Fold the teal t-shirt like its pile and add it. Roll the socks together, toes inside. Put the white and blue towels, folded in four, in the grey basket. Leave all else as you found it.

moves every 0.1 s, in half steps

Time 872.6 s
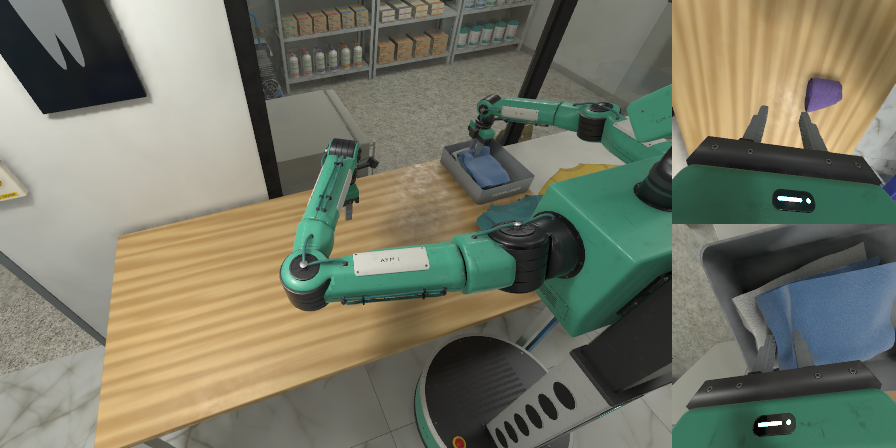C549 R644735558500600502530502405027e699656485 L503696434500600499530499404046e485649343

R501486503502500501500
R500480506
R500476506504500501503
R499472504506500502500
R501468503506500502500
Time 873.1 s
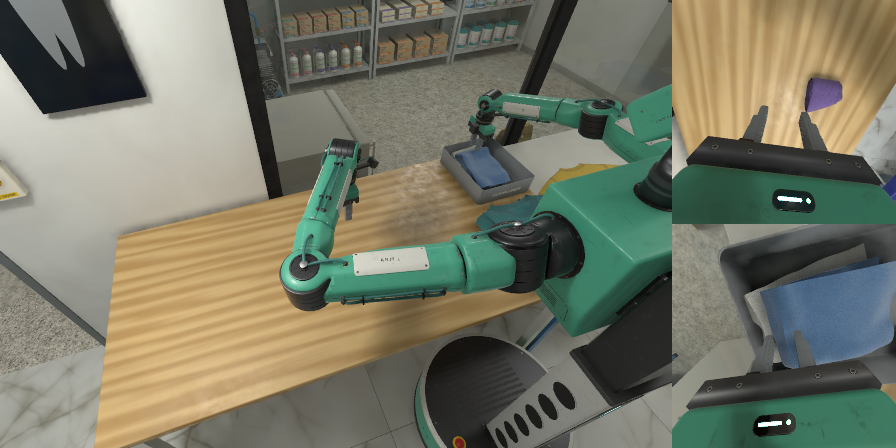C549 R643730560499600505530505405030e700653486 L503696434500600499530499404046e485649343

R503464499505500504500
R503462497505500504500
R504462495506500502500e514474502
R502462494506500502500
R504466493506500502500
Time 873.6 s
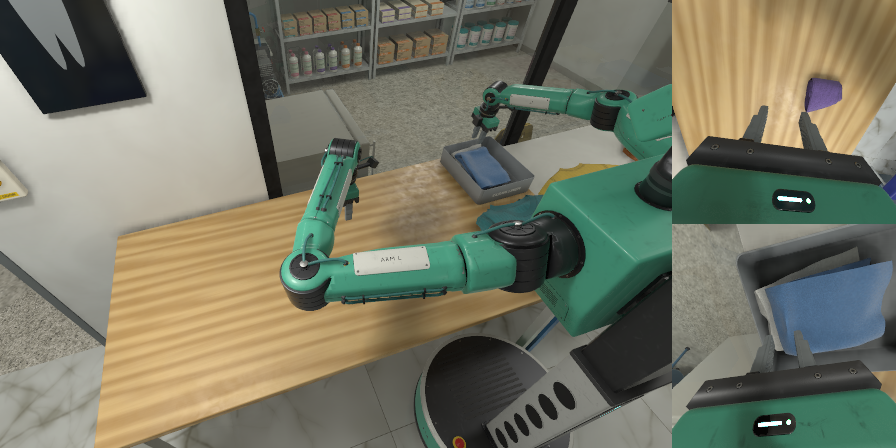C549 R643720560497599510530510405030e707646486 L503696434500600499530499404046e485649343

R505470491504500501503
R505470489502500501500
R506470487502500501500
R507470485
R508472481501500503500
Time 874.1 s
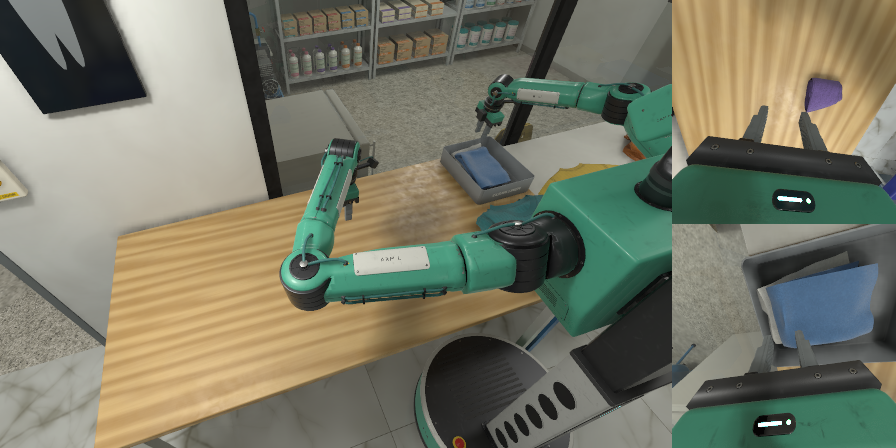C549 R644712557497599513530513406033e713641486 L503696434500600499530499404046e485649343

R508472480
R509472478502500501503
R510474474
R511476472502500501500
R511476470
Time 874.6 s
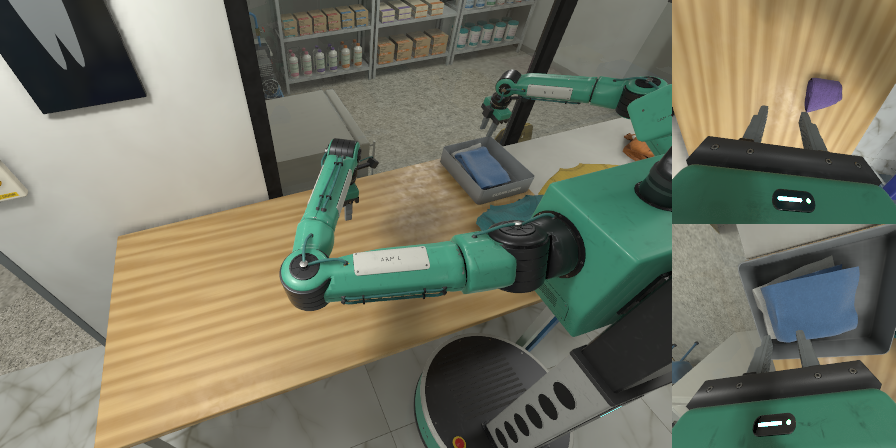C549 R646705551496599515530516406036e721636485 L503696434500600499530499404046e485649343

R512478468500500500503
R512478468502500501500
R513478466
R512482468
R510486474
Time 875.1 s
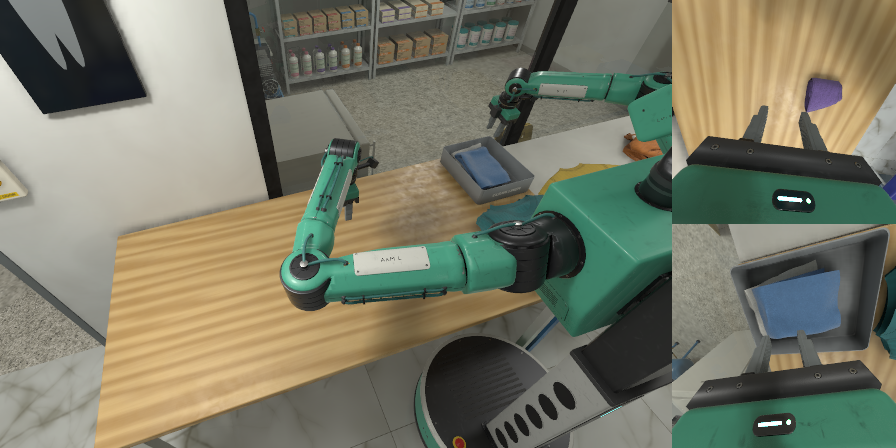C549 R649700543495599516530517406039e729632483 L503696434500600499530499404046e485649343

R507490479
R507492483
hold
R504498495502500501500
hold
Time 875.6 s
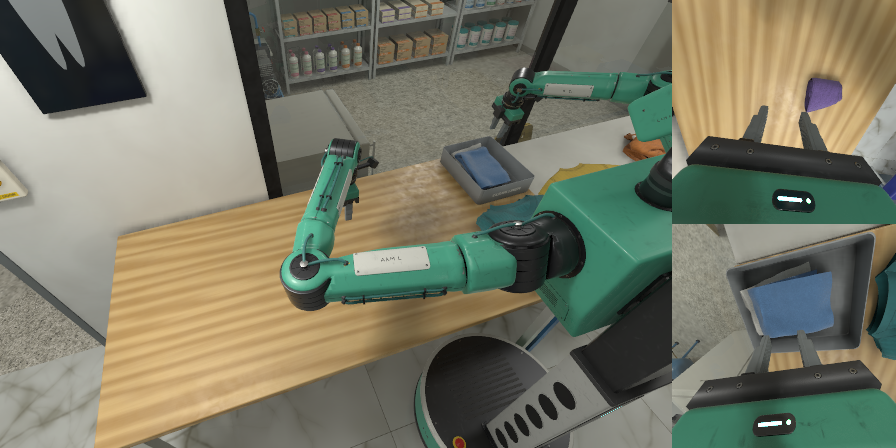C549 R650698540495599516530517406039e732631482 L503696434500600499530499404046e485649343

hold
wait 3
R502498501
hold
hold
hold
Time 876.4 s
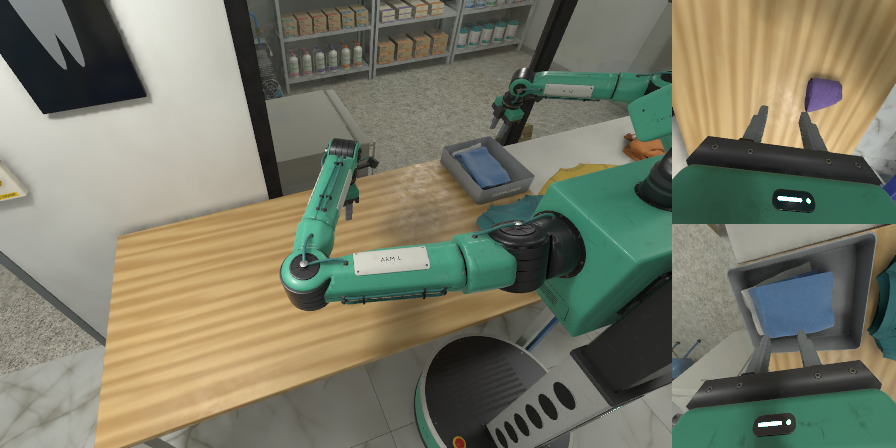C549 R650698540495598517530518406039e732631482 L503696434500600499530499404046e485649343

R507494490497500501504 L505494497502500501503
R512488481497500501510 L506490494502500501507
R519482472498500499500 L509486492
R526476464498500499508e524484491 L511484491500500500506
R530472457496502499500e534482485 L513482491
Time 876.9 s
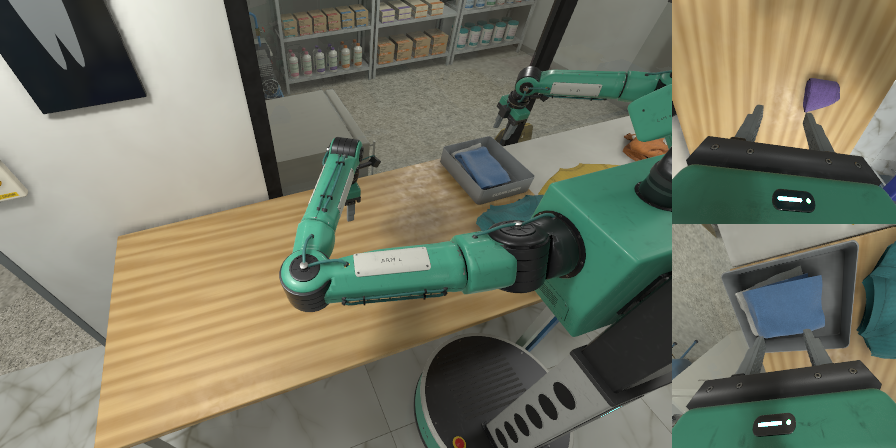C549 R653695534495599515530516406057e737629480 L505694433500600500530500404059e485648342

R536470451496502499508e539484483 L514480490500498500507
R539470449494500498500e541488481 L516480488
R541472450494500500508e542490479 L516480488500500500507
R541474450494500500500 L514480488
R541474448494500498508 L514480488500500500507
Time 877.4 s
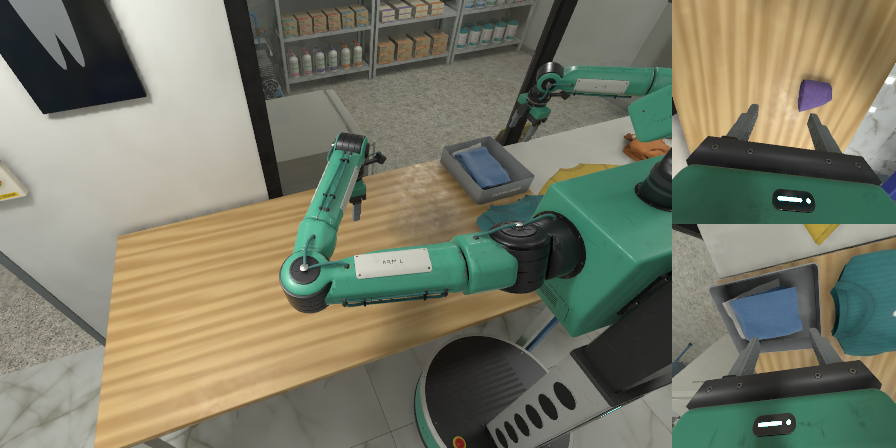C549 R662688523496599512529512405073e749625474 L508690431500600500530500405073e485647341

R541474450494500498500 L516480488
R542478452494500498505 L514482488500500500505
R544480453 L514482488
R545480451496500499504 L516482488500500500505
R546480452496500499500 L517482486
